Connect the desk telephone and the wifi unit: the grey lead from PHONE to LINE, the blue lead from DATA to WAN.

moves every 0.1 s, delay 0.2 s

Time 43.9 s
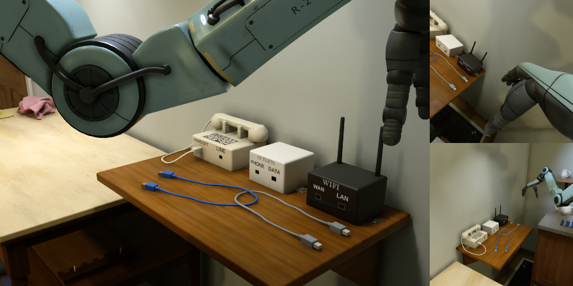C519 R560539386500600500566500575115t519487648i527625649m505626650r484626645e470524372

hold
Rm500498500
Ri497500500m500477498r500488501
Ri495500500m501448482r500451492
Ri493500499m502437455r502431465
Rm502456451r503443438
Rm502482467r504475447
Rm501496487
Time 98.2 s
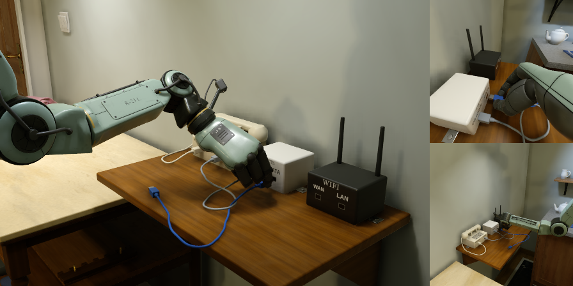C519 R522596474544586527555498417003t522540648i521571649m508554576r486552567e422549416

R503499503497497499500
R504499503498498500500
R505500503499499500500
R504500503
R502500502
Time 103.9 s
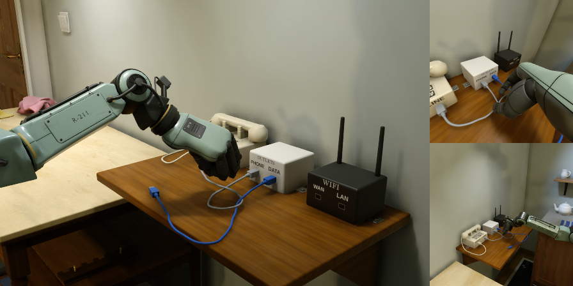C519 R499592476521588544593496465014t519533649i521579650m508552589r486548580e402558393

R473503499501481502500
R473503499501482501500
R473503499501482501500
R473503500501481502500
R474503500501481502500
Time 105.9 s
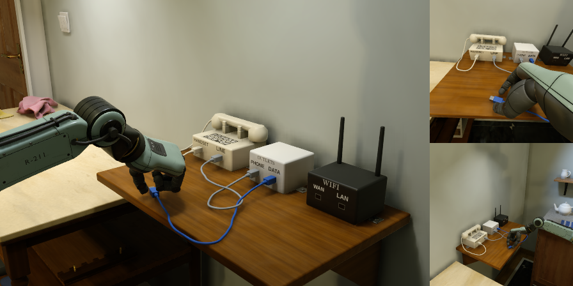C519 R465600475480587546592500539012t519534649i521578650m508552589r486548580e386557376

Rt500502500i500498500m499500500r500500499
Rt500504499i501495499m500500497r500500497
Rt500508498i501491498
R500501500t501512496i502488496m500500496r500500496
Rt501508498i501493498m500500496r500500497
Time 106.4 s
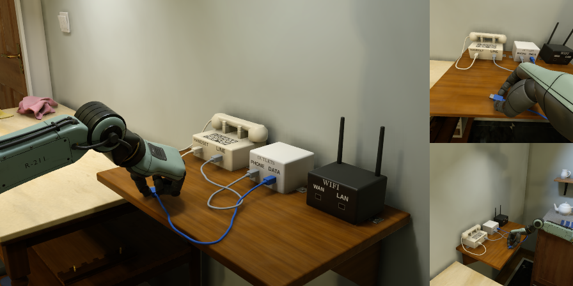C519 R465602475480587546592500539003t520540647i522572649m508552587r486548577e386557376

R500501500t500508498i501492498m500500496r500500497
Rt500508498m500500496r500501497
Rt500510497i501490497m500500496r500501497
Rt501512497i502489496m500500496r500501497
Rt501513496i502487495m500500497r500501497
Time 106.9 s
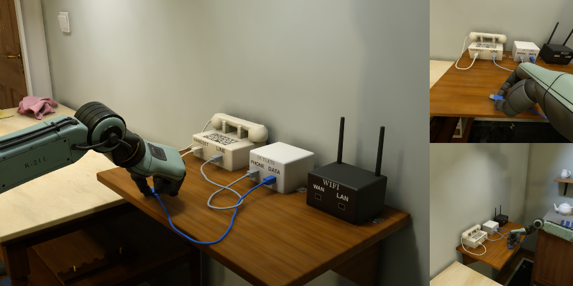C519 R465602475481587546592500539002t520541647i521571649m508553580r486549572e386557376

Rm500501498
Rt501514496m500501498r500501498
Ri502487496m500501499r500502499
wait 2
R501498500
R501494500500501500500
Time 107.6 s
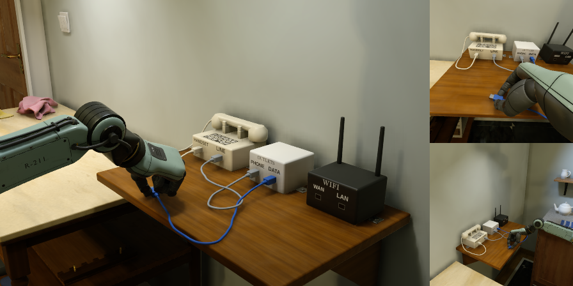C519 R465602475480587546592500539002t520541648i521571649m508554576r486552568e386557376

R503486499501505500500
R505480498501509500500
R510479495500514500500
R518480493500517500500
R527486490500518500500
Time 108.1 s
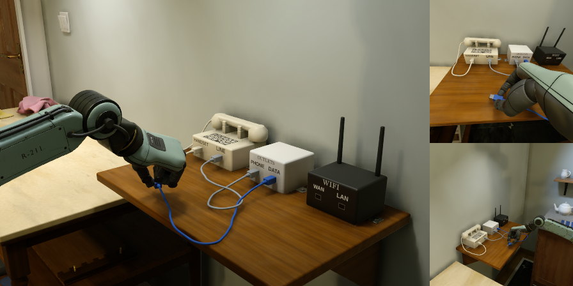C519 R468594474487586549597500526002t520541647i521571649m508554576r486552568e386557375

R535492487499519500500
R540496485499519500500
R542498484500519499500
R543499484500519499500
R542499484499519500500
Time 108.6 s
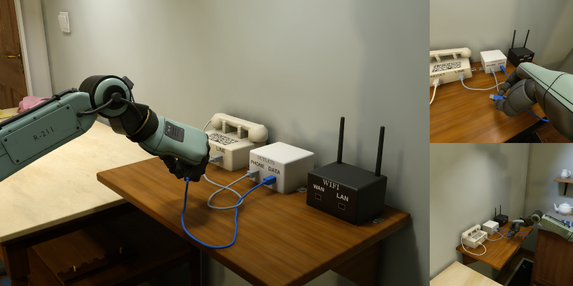C519 R486589467503586551600501494002t520541647i521571649m508554576r486552568e390558380

R542499484499519500500
R543499484499519499500
R543499484499519499500
R543499484499519499500
R543499484499520500500
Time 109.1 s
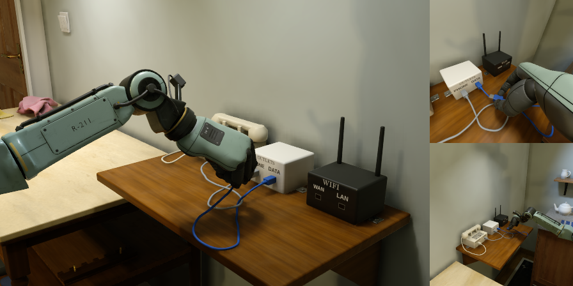C519 R511589459521586546591500459002t520541647i521571649m508554576r486552568e401558389

R542500485499519500500
R538503488499517499500
R532507491499515499500
R523511495500513500500
R516514498500510500500
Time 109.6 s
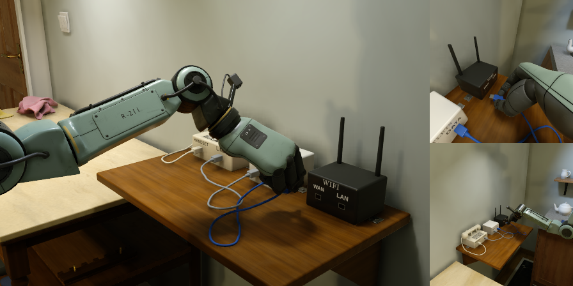C519 R534590451535586536572500430002t520541647i521571649m508554576r486552568e417555399

R510513500499506500500
R506510502499503500500
R503506501500502500500
R501502500
hold
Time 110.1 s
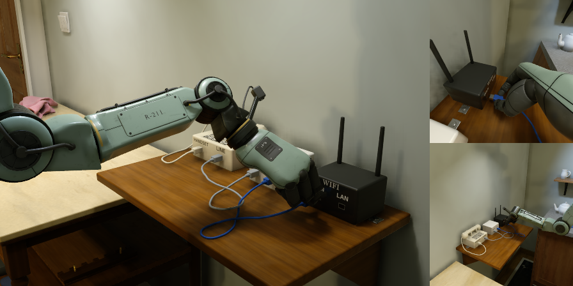C519 R541596450540586531562500421002t520541647i521571649m508554576r486552568e425551405

hold
R501500501499500499500
R501500502499501499500
R502499502499502499500
R503499502
R503500503499501500500
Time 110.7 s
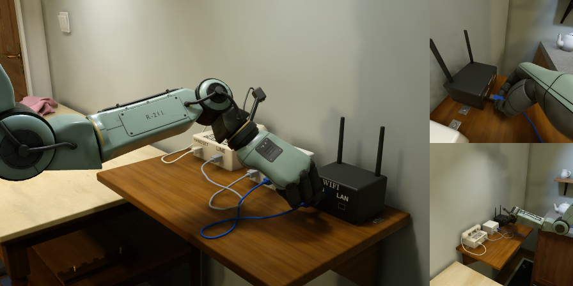C519 R541596451541586530561499421002t520541647i521571649m508554576r486552568e426551406

R503500504
R503499503
R503500502
hold
hold
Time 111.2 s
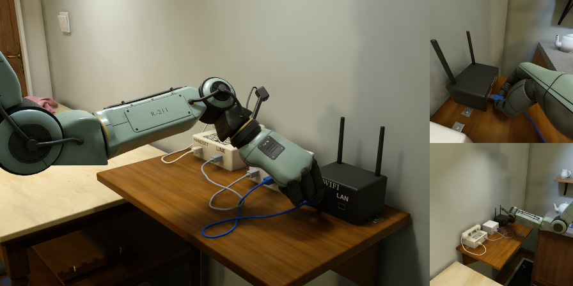C519 R543596452542586528559497420002t519542647i521571649m508554576r486552568e428550408

R502500502500502500500t504516495i503482494
R502500504500504499500t505524491i505475489
R503501506501507499500t506525491
R505501509502509499500t505525491i502472488
R507501511502508498500i497472487
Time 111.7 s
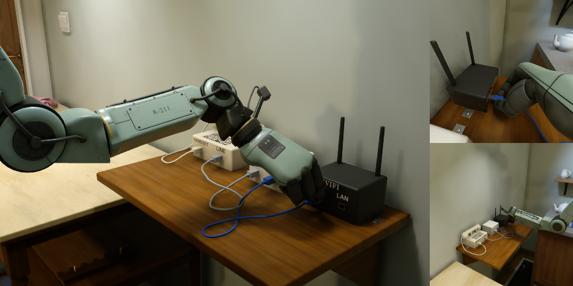C519 R543596452543586526557497418001t519542647i525571650m508554576r486552568e429549409

R506503510501507499500t509522492i498471487
R505504509501506499500t514523491i504473488
R506504508501505499500
Rt509524490
hold
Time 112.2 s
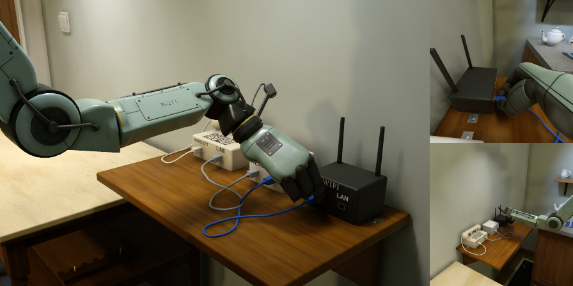C519 R545595454549584521543498410000t513544647i521571649m508554576r486552568e433546415

R505505506501500500500
hold
hold
R501504500499492502500
R500503497498485503500
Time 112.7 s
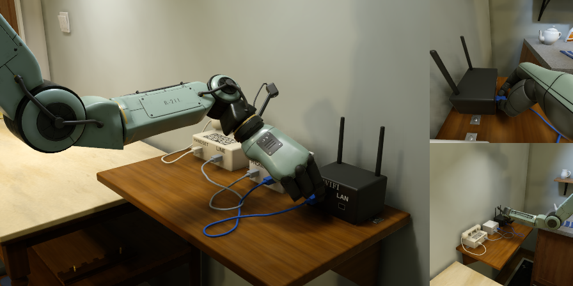C519 R546595455551584521540498408000t512545646i521572649m508554576r486552568e435545416

R499503495498485503500
R498503496498488502500t507519494i504479492
R499502498499493501500t501507498i501493498
R500502500t498501499i500501500
Rt498501499i499501500
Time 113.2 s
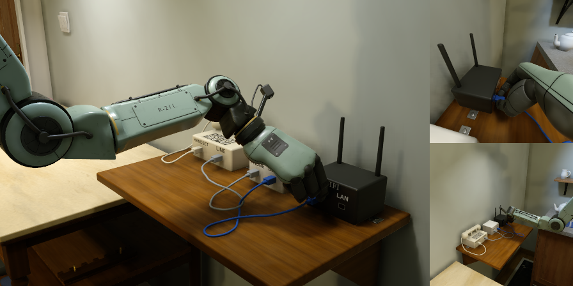C519 R545595454543586528558497419000t515543647i521571649m508554576r486552568e430548410

R500502500500500501500t498501499i499501500
Rt499500500
Rt499498500i500502500
Rt501494501i499505500m500499503r500498503
Rt504492501i499506500m500497505r500497507
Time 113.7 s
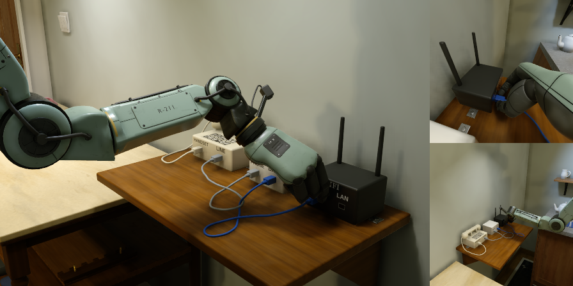C519 R545596454542586528560498420003t514541647i521574650m508554576r486552568e431548410

Rt505494501i500503500m500499508r500497508
Rr500499507
Rt502500501m500500504r500500505
Rm500500503r500500503
hold
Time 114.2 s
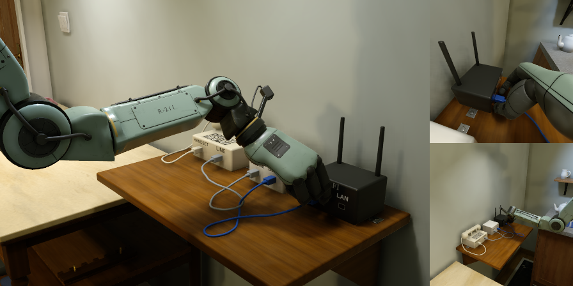C519 R545596454542586528560498420013t518533648i521579650m508552584r486549576e431548410

Rm500500503
R500499500
R499497500m499501502
R498493498t500498500i499501500m499501502
R494486495
R490479492i499501500m500500501
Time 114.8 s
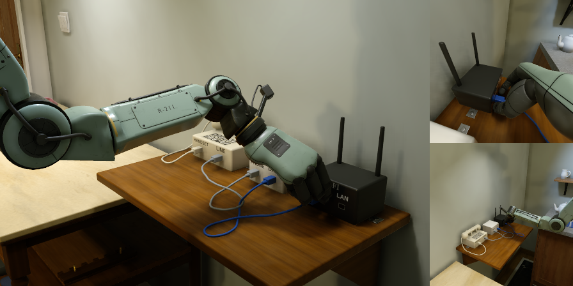C519 R545595454542586528560498420013t519534649i521579650m508552588r486549579e430549410

R483474487t500496500i499504500
R477471482t501499500i500501500
R476472481t501496500i500504500
R477475482t500499500i500501500
R483483486t500496500i499504500
